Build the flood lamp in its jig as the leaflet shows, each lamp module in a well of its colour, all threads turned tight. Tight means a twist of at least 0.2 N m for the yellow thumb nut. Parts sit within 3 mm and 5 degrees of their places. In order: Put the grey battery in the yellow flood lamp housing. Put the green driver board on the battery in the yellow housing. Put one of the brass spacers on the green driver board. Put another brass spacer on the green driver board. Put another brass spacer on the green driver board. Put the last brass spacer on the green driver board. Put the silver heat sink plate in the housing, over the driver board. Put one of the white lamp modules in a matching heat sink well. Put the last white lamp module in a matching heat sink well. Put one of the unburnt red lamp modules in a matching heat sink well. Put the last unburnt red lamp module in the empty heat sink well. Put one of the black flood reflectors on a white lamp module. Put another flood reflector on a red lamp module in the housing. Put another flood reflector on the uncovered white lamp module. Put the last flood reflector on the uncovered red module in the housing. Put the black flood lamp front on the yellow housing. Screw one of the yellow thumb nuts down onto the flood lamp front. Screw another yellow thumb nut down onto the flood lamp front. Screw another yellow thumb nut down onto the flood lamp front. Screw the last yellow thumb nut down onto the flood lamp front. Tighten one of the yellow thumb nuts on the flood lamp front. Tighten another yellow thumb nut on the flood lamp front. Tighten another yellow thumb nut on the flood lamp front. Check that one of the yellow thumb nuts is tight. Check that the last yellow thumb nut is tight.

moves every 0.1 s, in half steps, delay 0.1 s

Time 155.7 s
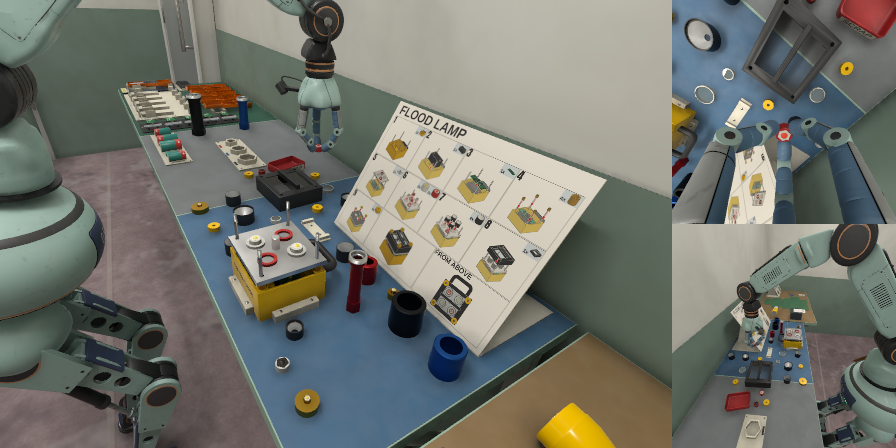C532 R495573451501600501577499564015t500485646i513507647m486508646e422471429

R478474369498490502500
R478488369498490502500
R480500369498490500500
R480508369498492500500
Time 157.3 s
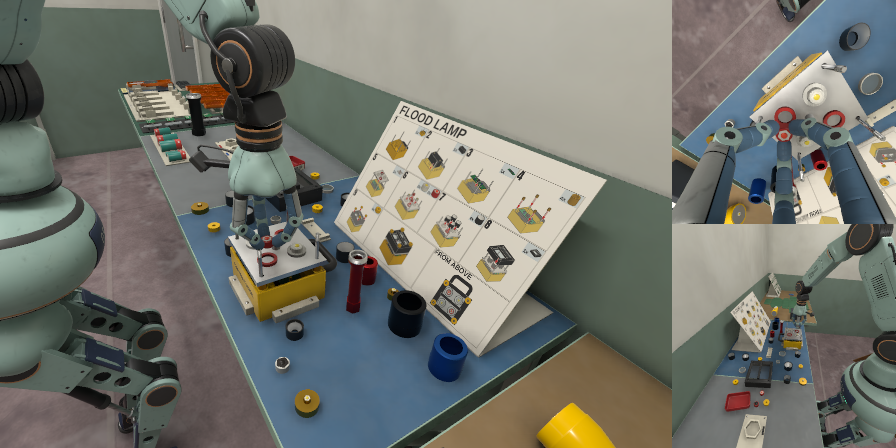C532 R480580368501600500562500578015t500485646i513507647m486508646e417463396

hold
R500500500
hold
hold
R498514502
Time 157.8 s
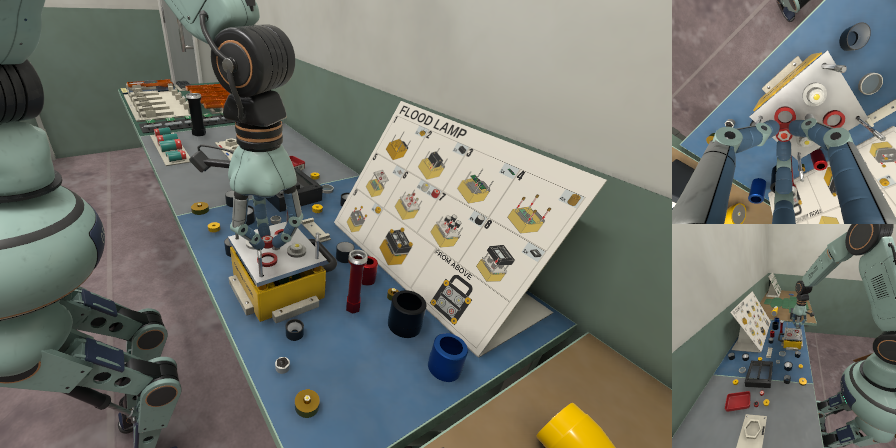C532 R480580368501600500562500578015t500485646i513508646m486508646e417463396

R496526502
R496528502500500498500
R498524500
R500518500
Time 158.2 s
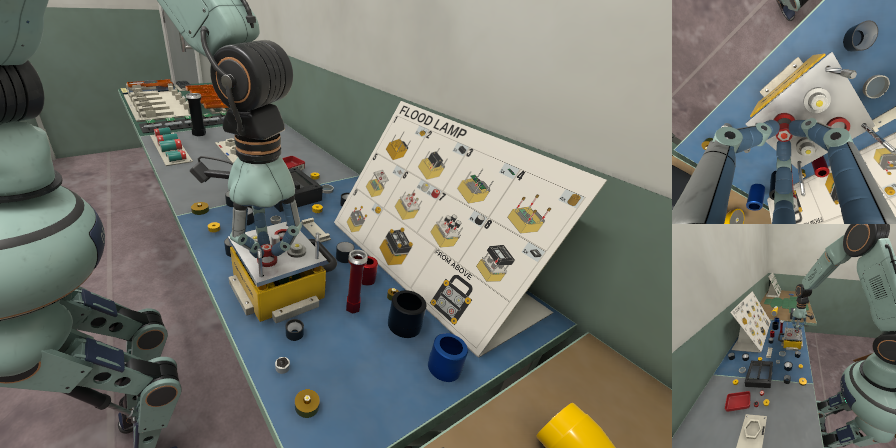C532 R479585368501600500562499578015t500485646i513508646m486508646e419464396

R500512500
R500506500i488493493m512493493
R500502500
hold
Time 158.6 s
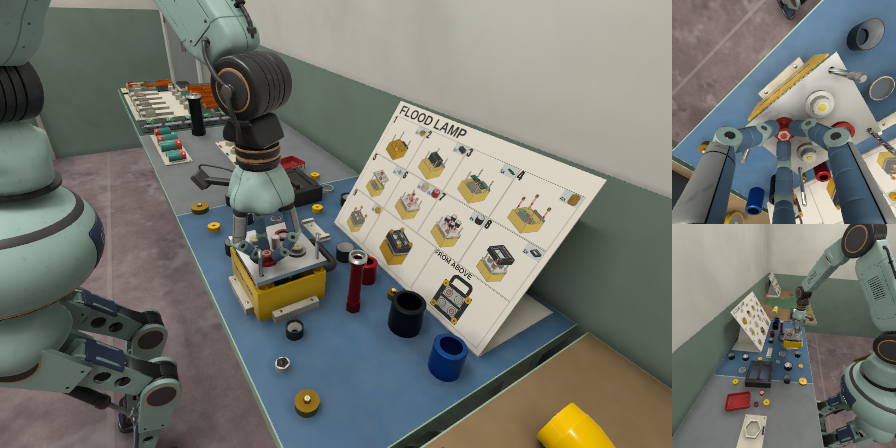C532 R479588368501600500562499578015t500485646i513508646m486508646e420465395

hold
Rt500505498i494497497m506497497
Rt500501500i499500500m500500501
Rt500498500i502501500m498501500
Rt500496500i504502500m497502500
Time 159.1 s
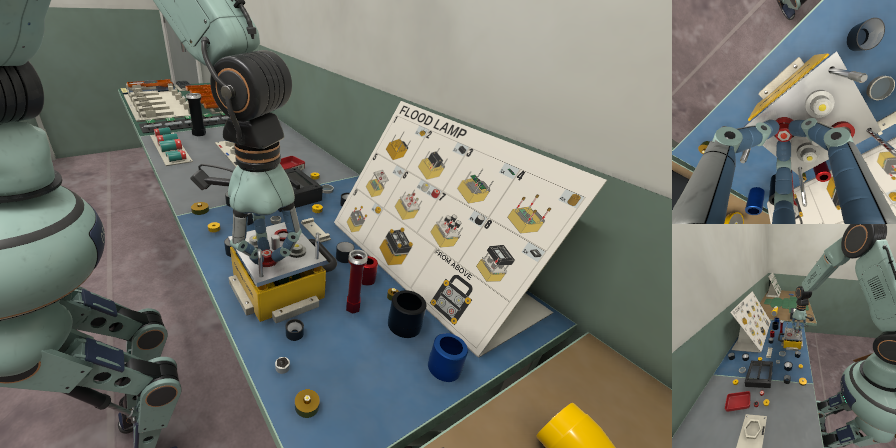C532 R479588368501600500562499578016t500485647i513508646m485508646e420466395

Rt500495500i504502500m496502500
Rt500496500
Ri503502501m499501500
Ri503502501
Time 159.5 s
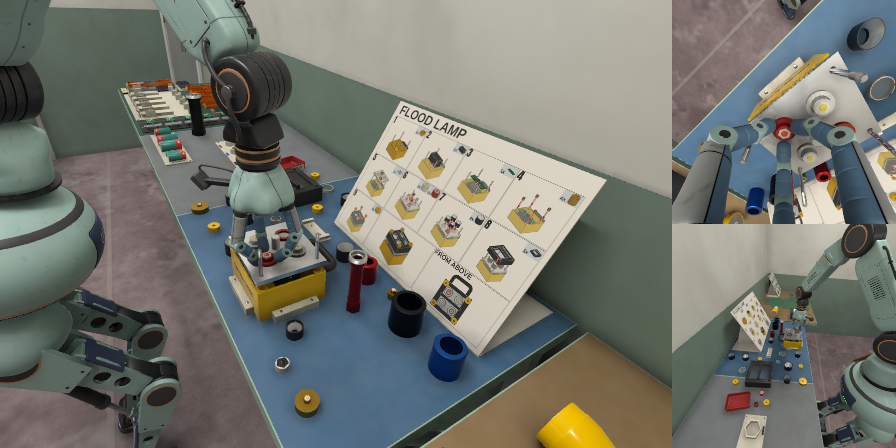C532 R479588368501600500562499578024t500480647i515509646m482510647e420466395

hold
Rm499500500
Rt500499500
Ri501500500
hold
R500488502500498500500t500499500m500501500
R499468508500496500500
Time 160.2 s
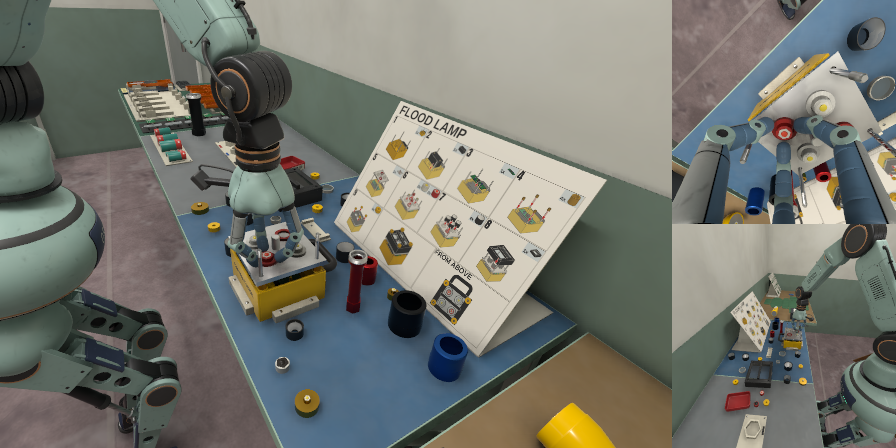C532 R479588368501600500562499578028t500478647i519511647m481510647e420466395

R494458529500482500500
R488460559500462500500
R482462588498448502500
R476460608498442502500
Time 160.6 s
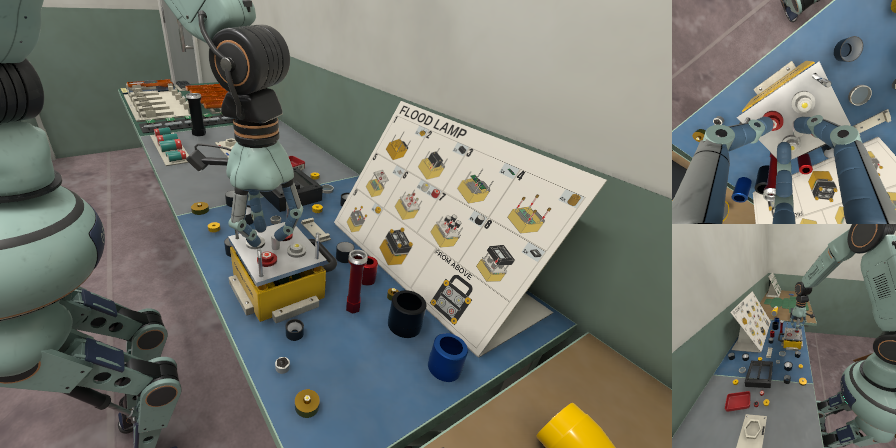C532 R478580375502600500550499587029t500477647i519511647m481511647e415461399

R475460620500438502500
R475460624502436502500
R475464626502434502500
R473472626502432502500
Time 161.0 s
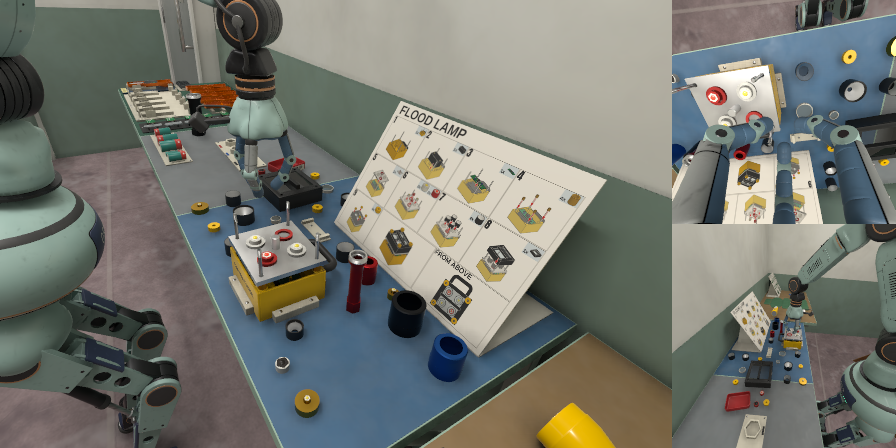C532 R473571400501600499506501600029t500477647i519511647m481511647e404455410

R473480628502430500500
R473488630502430500500
R473502630500428502500
R475520626500430502500
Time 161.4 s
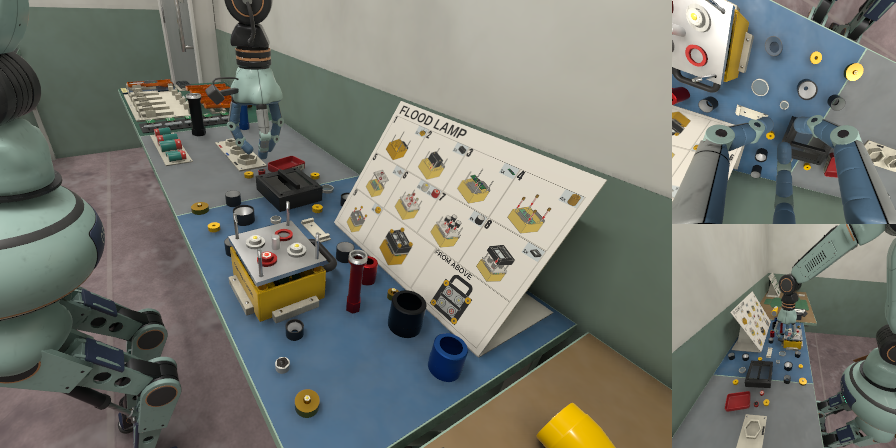C532 R467566428501600499455501589029t500477647i519511647m481511647e397452417

R477542622502430502500
R478560616502432502500
R478574608502436502500
R480586604502438502500
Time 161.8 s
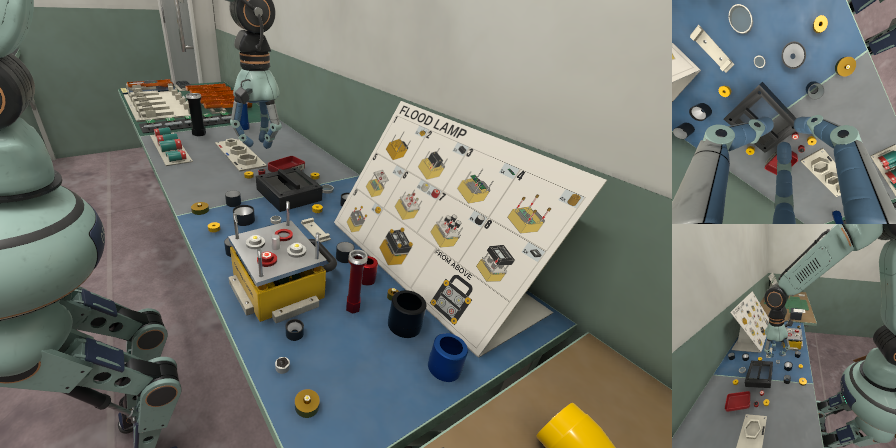C532 R462574455500600499416501554029t500477647i519511647m481511647e402456426

R481588596504442500500
R482588588504442500500
R487578569502452500500
R491562545502470500500
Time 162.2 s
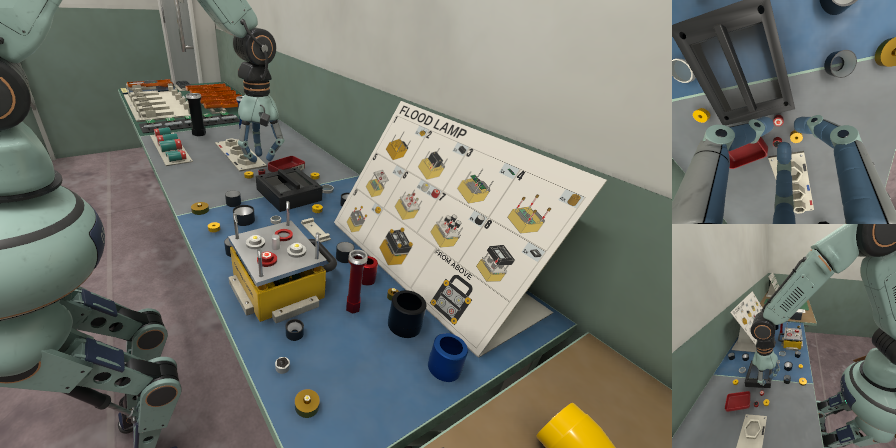C532 R458593476500600499401500511029t500477647i519511647m481511647e411466440

R496542522502486500500
R499518508
hold
hold
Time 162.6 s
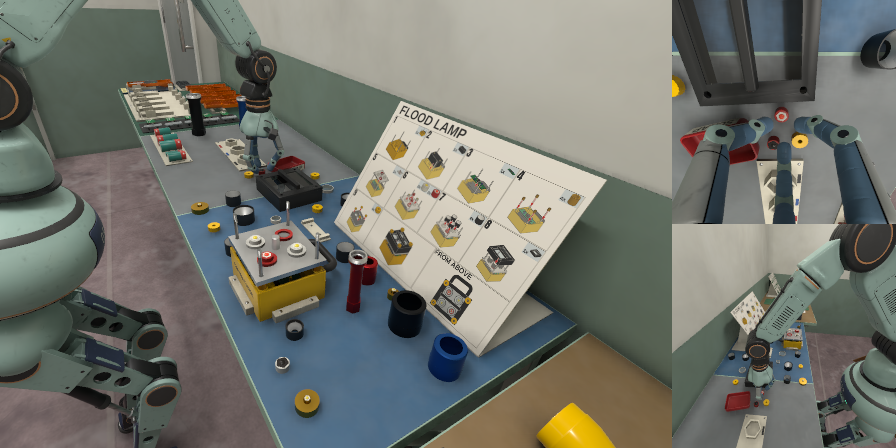C532 R457602483500600500400500497029t500477647i519511647m481511647e415473446

hold
hold
R506516498
R510532495
R508536497
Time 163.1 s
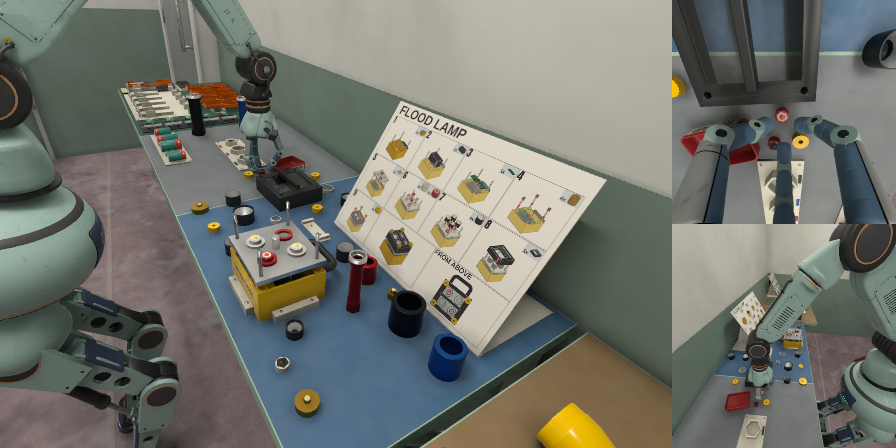C532 R457603482500600500400500497029t500477647i519511647m481511647e415473447

R502530500
R500518498
hold
R500500500
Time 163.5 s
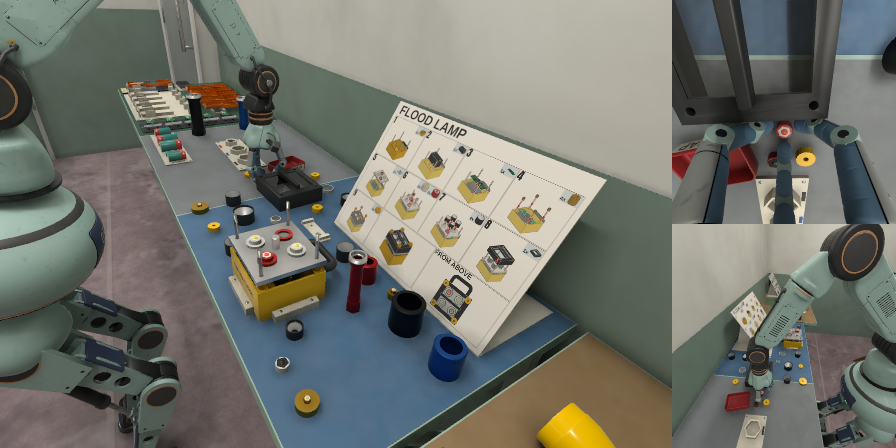C532 R458609482500600500400500497029t500477647i519511647m481511647e418477448

hold
Rt500505500i496498500m504497500
hold
Rt500505500i496498500m504497500
Rt500505500i495497500m505497500
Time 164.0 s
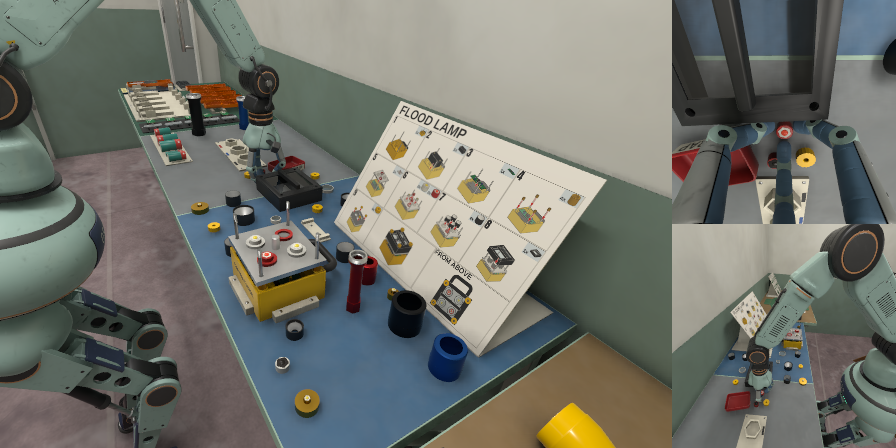C532 R458609482500600500400500497023t500481647i517510647m483510647e418477448

Rt500506500i495497500m505498500
Rt500503498i496498498m503498498
Rt500505496i493495495m506497496
Rt500506496i491494494m507496495
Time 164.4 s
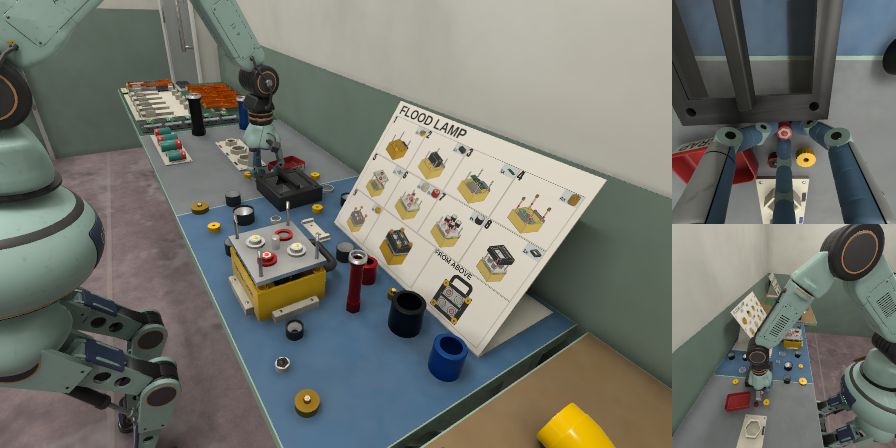C532 R458609482500600500400500497017t500484648i515509648m487508647e418477448

R500496500500502500500i492494495
R500478498m506497497
R501456492500504500500
R506436473500516500500
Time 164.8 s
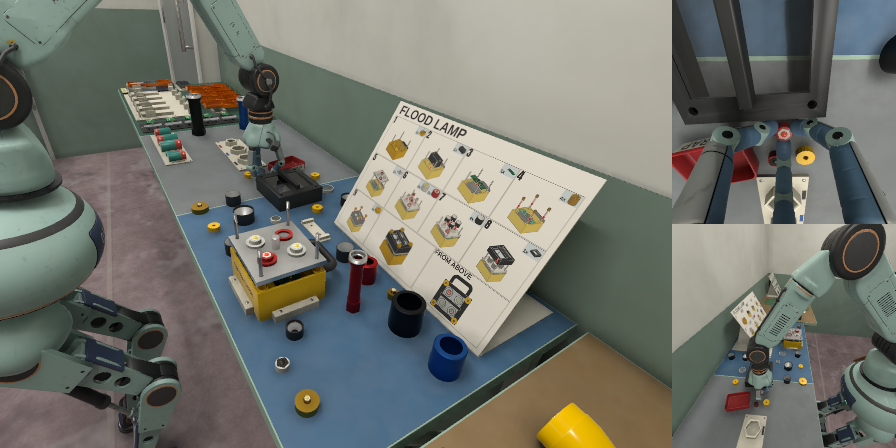C532 R458607482500600500400500498016t500484646i514508646m488507645e417476448

R513422455500528500500
R518410441500534500500
R519400430500538500500t500507497i491494495
R522398422498540500500t500508496i490493494m508496496
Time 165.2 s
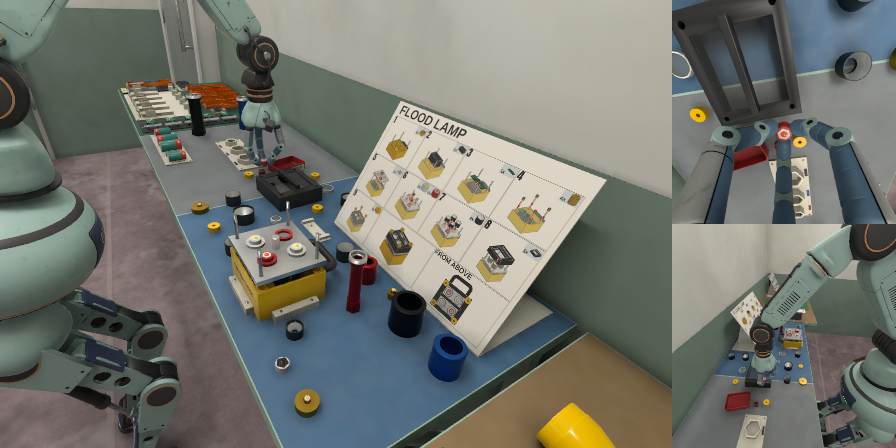C532 R461591473500600500401500516016t500484646i514508646m488507645e411466438

R524408416498540502500t500509496i489492494m509495496
R527422406498542502500m509495495
R530436395498544500500
R534450387498546500500
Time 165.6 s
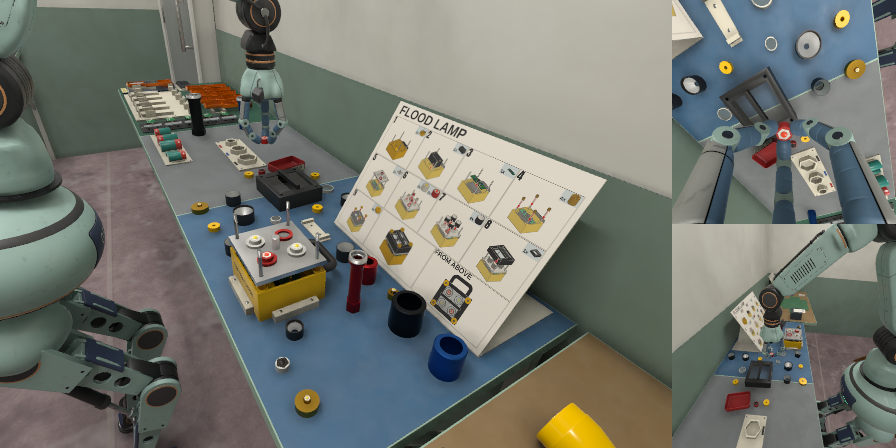C532 R466571454500600500411500545015t500484646i514508646m488507645e402456425

R535466381498544500500
R537482377498544500500
R537494375498542500500
R535502375498540500500
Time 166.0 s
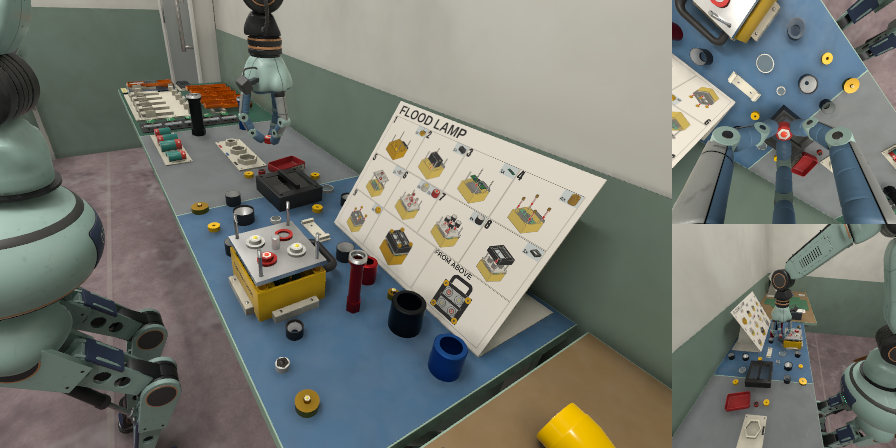C532 R473562428500600500431500573015t500484646i514508646m488507645e400453417

R537508375498538500500
R535520381498536500500
R534534389498532500500
R526554412498520500500
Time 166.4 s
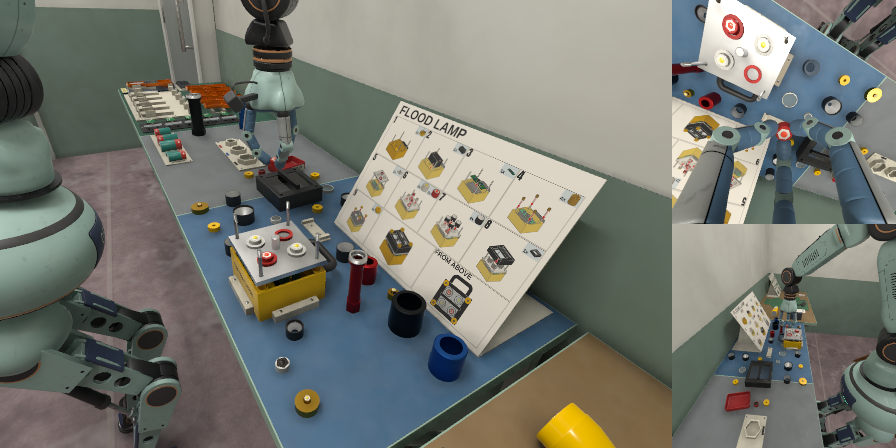C532 R480564402500600501455499589015t500484646i514508646m488507645e406456410

R519566436
R511566463
R505552484498500498500t500509496m508496496
R502530496
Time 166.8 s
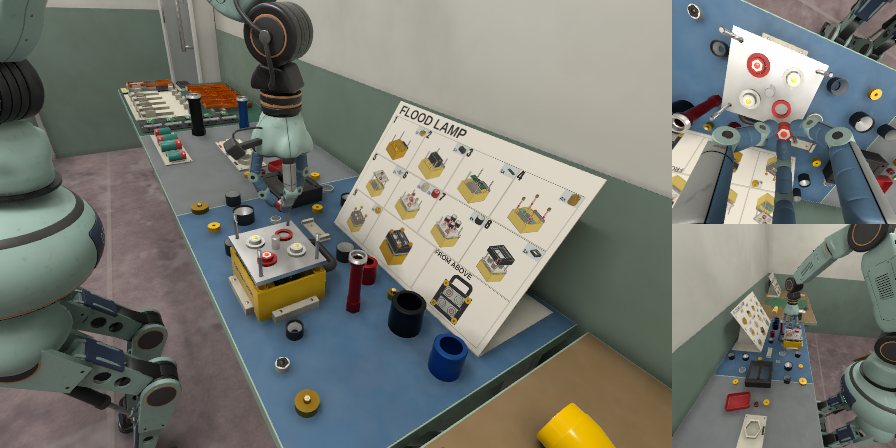C532 R484577387499600500463499593015t500484646i514508646m488507645e416462404

R500510500t500506497i493494495m504498498
hold
hold
Ri493493496
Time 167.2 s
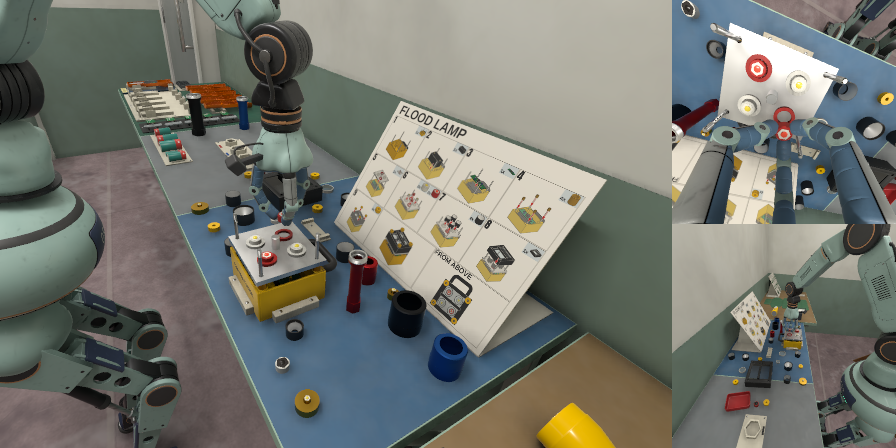C532 R484580387500600500463500593016t500484646i514508646m487507645e418463404

hold
hold
R498514500500500498500
R498526500500500496500
